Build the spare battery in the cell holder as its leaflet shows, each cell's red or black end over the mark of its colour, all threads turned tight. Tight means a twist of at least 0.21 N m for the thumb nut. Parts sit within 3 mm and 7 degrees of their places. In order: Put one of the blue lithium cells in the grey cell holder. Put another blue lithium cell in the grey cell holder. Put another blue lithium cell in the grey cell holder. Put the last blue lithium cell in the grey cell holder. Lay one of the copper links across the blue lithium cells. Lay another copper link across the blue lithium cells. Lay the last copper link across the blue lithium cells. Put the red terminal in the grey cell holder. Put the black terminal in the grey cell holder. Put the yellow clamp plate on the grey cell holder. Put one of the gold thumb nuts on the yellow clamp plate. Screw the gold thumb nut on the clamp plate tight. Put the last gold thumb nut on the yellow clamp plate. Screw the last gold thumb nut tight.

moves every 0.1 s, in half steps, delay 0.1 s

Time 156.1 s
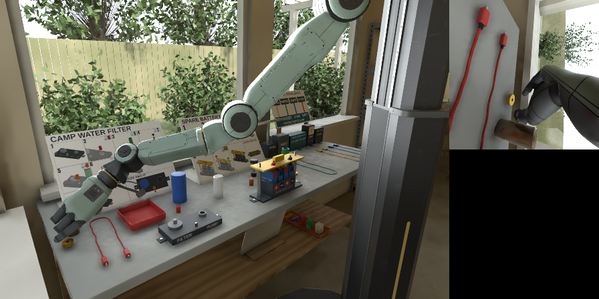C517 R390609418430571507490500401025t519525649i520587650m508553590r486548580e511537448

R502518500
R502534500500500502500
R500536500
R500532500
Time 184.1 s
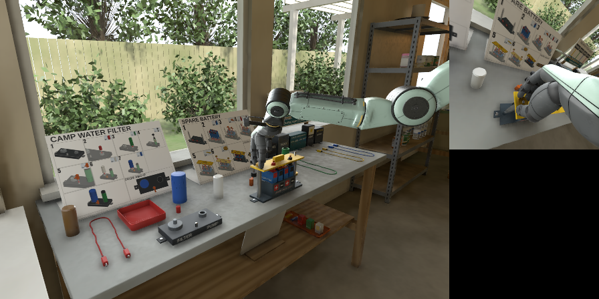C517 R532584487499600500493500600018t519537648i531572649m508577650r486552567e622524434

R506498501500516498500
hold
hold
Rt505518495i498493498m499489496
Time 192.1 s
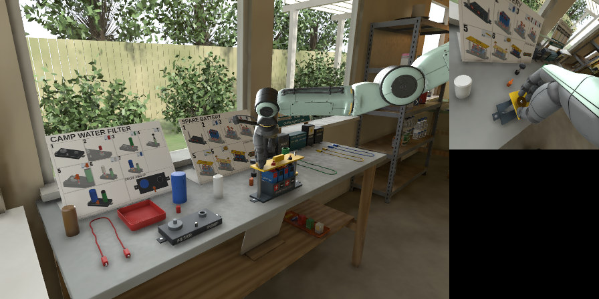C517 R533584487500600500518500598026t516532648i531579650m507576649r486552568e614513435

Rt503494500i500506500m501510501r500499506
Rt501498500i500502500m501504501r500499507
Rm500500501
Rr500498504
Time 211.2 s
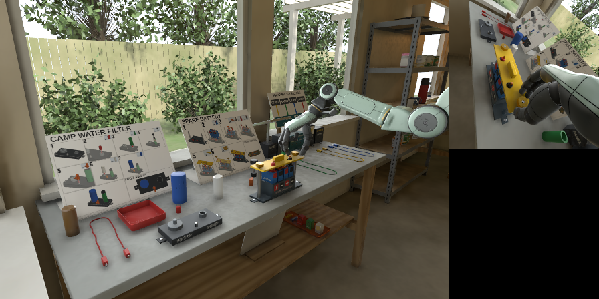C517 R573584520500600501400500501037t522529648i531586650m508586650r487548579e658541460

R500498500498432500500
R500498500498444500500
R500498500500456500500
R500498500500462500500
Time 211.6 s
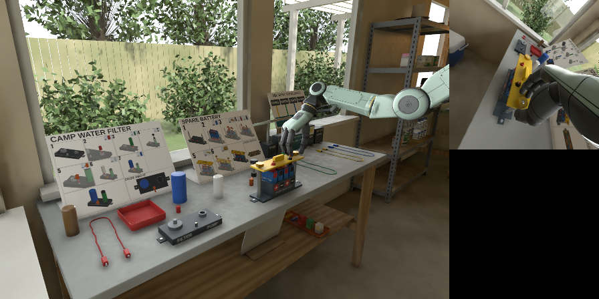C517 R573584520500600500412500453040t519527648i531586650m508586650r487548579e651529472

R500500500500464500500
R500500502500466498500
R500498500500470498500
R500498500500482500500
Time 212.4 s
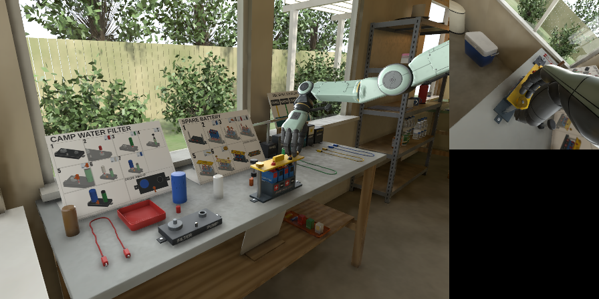C517 R573584520500600501435500424040t519527648i531586650m508586650r487548579e643512481

Rm500495500
Rt500503500i500496500m500495500
Rt500503500i500496500m500495500
Ri500496500m500495500
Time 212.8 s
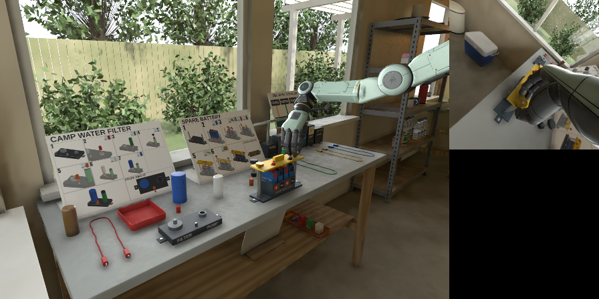C517 R573584520500600501435500424031t520530648i531581650m508580650r487548579e643512481

Rt500503500i500496500m500495500
Rt500503501i500496501m499500500
Rt500503500i500496500m500500499
R502500500t500499500i500495500
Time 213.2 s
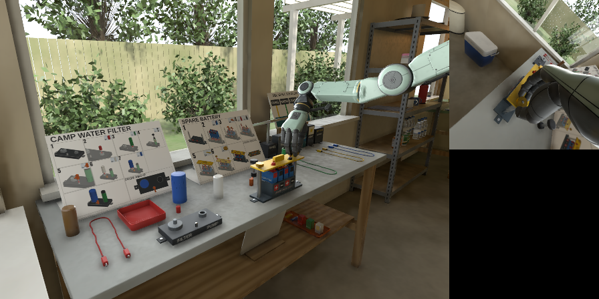C517 R573584520500600501435500424024t520533649i531576650m508577650r487548579e643512481

Rt500502499i500498499m500498499
Rt501514497i499493498m499493498r500500498
Rt502525493i498488496m499488496r500500496
Rt503530490i498485495m499486494
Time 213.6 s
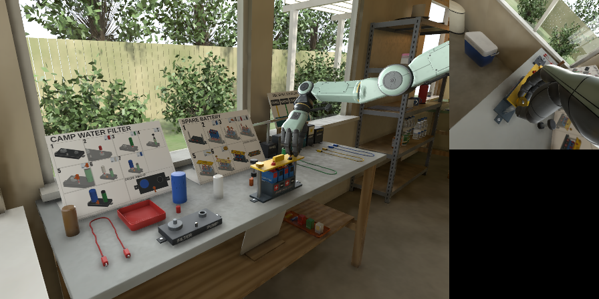C517 R573584520500600501435500424021t520535648i531574650m508576649r487548579e643512481

R500500500500502500500t502525492i498487496m500488495r500500496
R500500500500516500500t502520494i498489496m500490496r500500497
R500498498500530500500r500500497
R500498498500536500500t502521493m500489496r500501497
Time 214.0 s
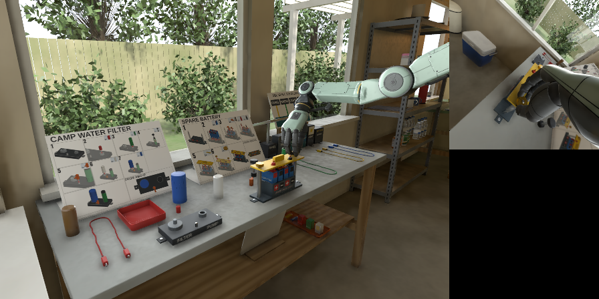C517 R573584520500600500429500430019t519536648i532573650m508575649r487548573e646519478

R500498500500538500500t503520494m500490497r500501497
R500498500500538502500i498490497m500490496r500501497
R500500500500546502500
R500500500500558500500r500501498
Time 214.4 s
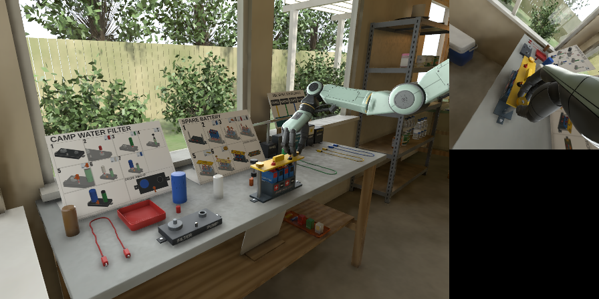C517 R573584520500600500413500450019t519536648i532573650m508575650r487549570e651528473

R500500500500566500500t503523492i497488496m499489495r500502499
R500500500500568500500t504526491i497486495m499487495r500502499
R500498500500568500500t504529490i497485495m500486494
R500498500502570500500m500486494
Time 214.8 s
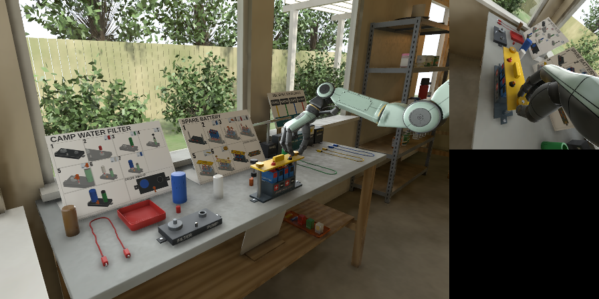C517 R573584520500600500400500497018t519537648i531573650m507575649r487551568e658540462

R500498500502568500500
R500498500502566500500
R500500500500566500500
R500498500500564500500
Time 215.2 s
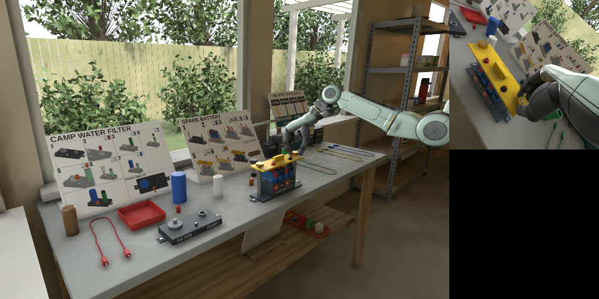C517 R573584520500600500412500548018t519537648i532573650m508575649r487552568e661547451

R500498500502564500500
R500498500502566500500
R500498500500566500500
R500498500500568500500
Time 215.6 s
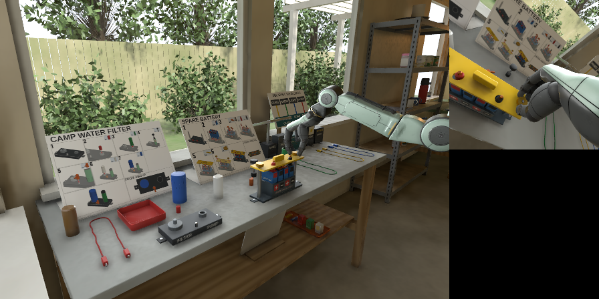C517 R573584520500600500446500584018t519537648i532573650m508575649r487552568e659548445

R500498500500564498500
R500498500500552498500
R500498500500540498500
R502498500500534500500
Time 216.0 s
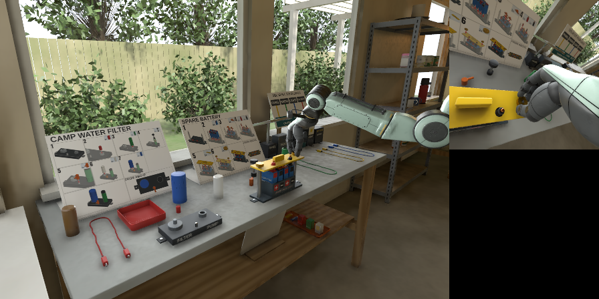C517 R573584520500600500491500600018t519537648i532573650m508575649r487552568e651545444

R502498500500534500500t504525491i497486495m500488495
R502498500500534498500t503519494i497489496m500490496r500500499
R502498500500534498500
R502498500500534500500
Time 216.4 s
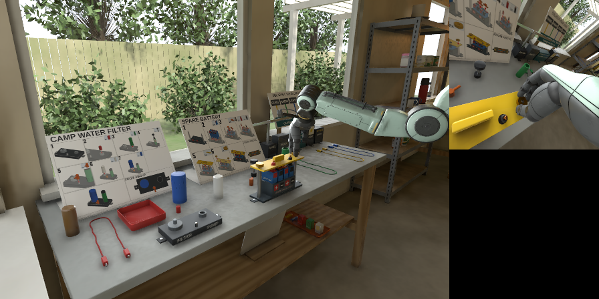C517 R573584520500600500521500598018t520537649i532573650m508575649r487552567e643539446

R502498500500532500500m500491496
R502498500500532500500
R502498500500534500500t502522493i497488496m500490496
R502498500500534500500
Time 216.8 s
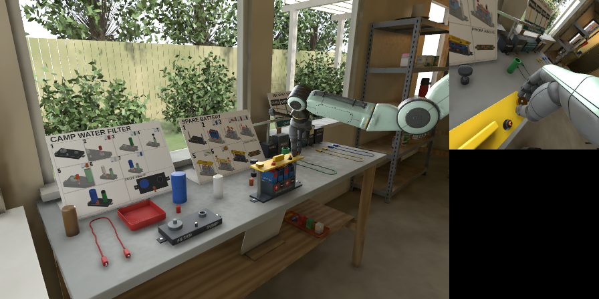C517 R573584520500600501545500589019t520536649i531573650m508575649r487552567e637533448

R502498500498534498500t503525491i497486495m499489495
R502498500498534500500t504528490i497485494m499487494
R502498498500534500500t504529489i497484494m499486494
R502498498500534500500
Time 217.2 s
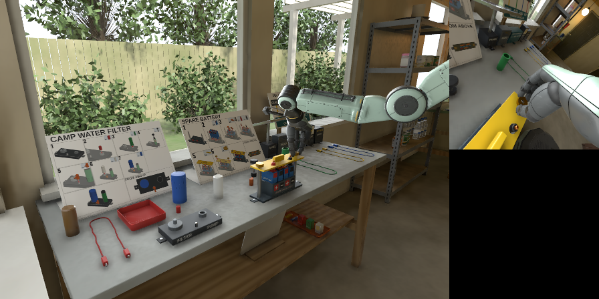C517 R573584520500600500565500576018t519537648i531573650m508575649r487552567e631527451

R502498498498534500500
R502498498498534500500
R504498499500532500500
R504498499500520500500
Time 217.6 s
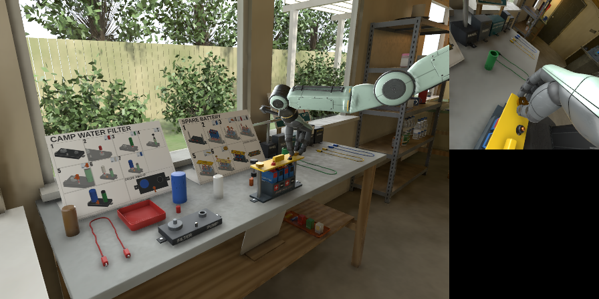C517 R573584521500600500582500557018t517537648i531573650m507575649r487552567e624515456

hold
Rt508529490i497486495
R504498497
hold
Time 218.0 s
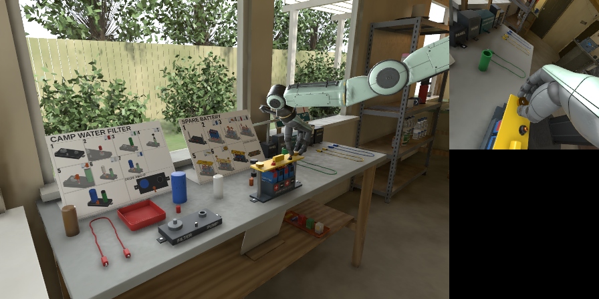C517 R573584521500600501587500550018t516537648i531572650m507575649r487552567e621509458

hold
Rt505517495i498492497m500492497
Rt500502500i500499500m500499500
Rt500499500i500501500m500501500
R502498496
R500498498498500500500t500500499i499501500m500501500
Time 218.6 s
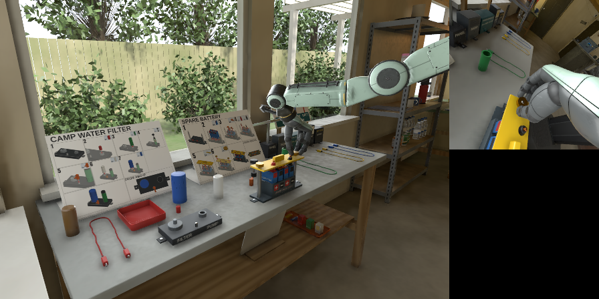C517 R573584521500600501587500549022t517534649i532574650m507576650r487552567e621509458

R500500498m500502500
Rt500497499i500503499m500505500
Rt501493500i500509499m500508500r500498505
Rt502492500i499512499m500508500r500496508
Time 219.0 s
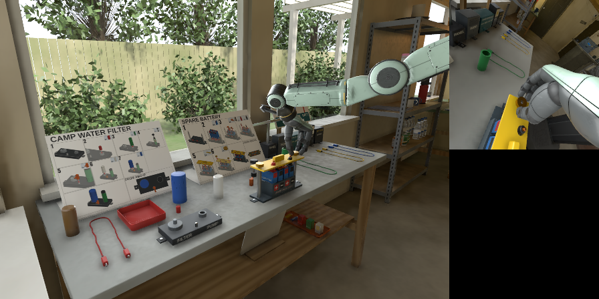C517 R573584520500600500587500549027t517532648i531577650m507579649r487552567e621509458

Rt502496500i499507500r500497508
Rt502499500m501502500r500499507
Rt501501501i500499501
Rr500501503
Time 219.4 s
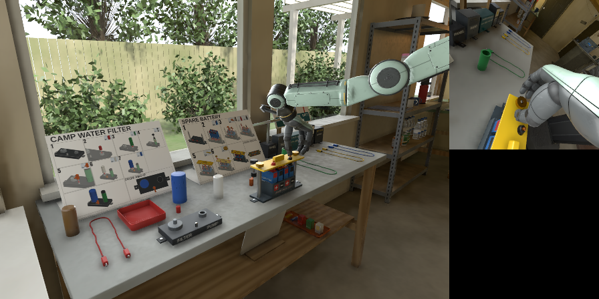C517 R573584520500600500587500549041t519526648i530586649m508586650r487548576e621509458

hold
Rr500500501
hold
R500502500500494500500
R500502500500482500500
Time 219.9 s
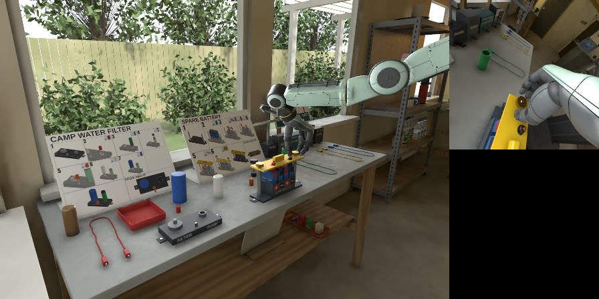C517 R573584520500600500587500549040t519527649i530586650m508586650r487548579e621509458

R500500500500472500500
R500500500500468500500
R500500500502468500500
R500500500502468500500
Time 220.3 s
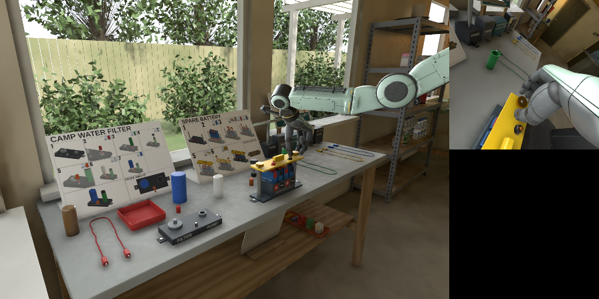C517 R573584520500600499576500565040t519527649i530586650m508586650r487548579e627520454

R500500500500458500500
R502500500500446500500
R502500500500438500500
R502500500502432500500
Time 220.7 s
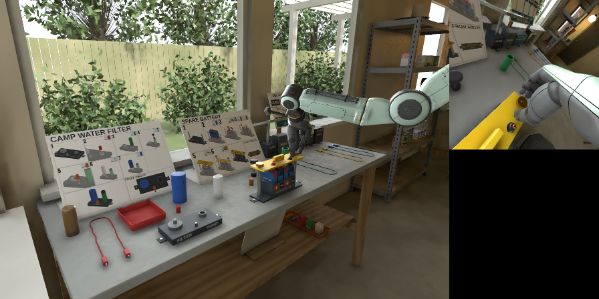C517 R573584520500600500550500586040t519527649i530586650m508586650r487548579e636532449

R502502500502428500500
R500502500500426500500
R500500500500428502500
R500500500500442502500
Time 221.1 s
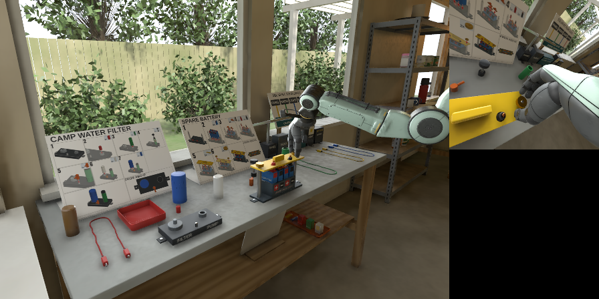C517 R573584520501600500498500600040t519527649i530586650m508586650r487548579e649543445

R500500500500472502500
R498502500500494502500
hold
R500500500t500504500i500496500m500497501
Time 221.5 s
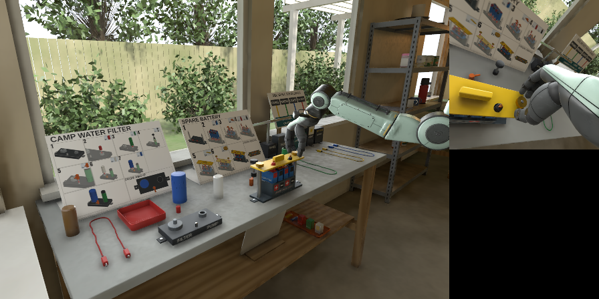C517 R573584520500600500471500596040t519527649i530586650m508586650r487548579e654547444

Rt500506500i500494500m500496501
Rt500506500i500494500m500495500
Rt500505500i500494500m500494500
Rt500505500i500494500m500494500
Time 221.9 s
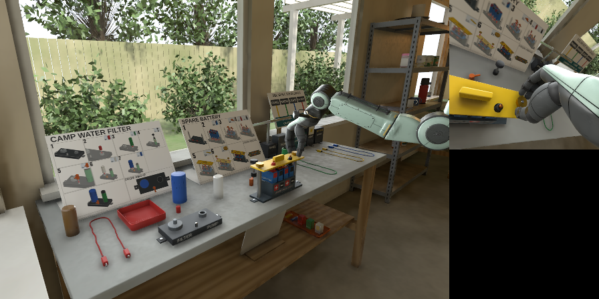C517 R573584520500600500472500596030t519532649i530580650m508582650r487548579e655547444

Rt500500499i500494500m500494500
Ri500499499m500494499
Rt500506499i500496499m500497499
Rt502519496i499491498m499493497r500500498
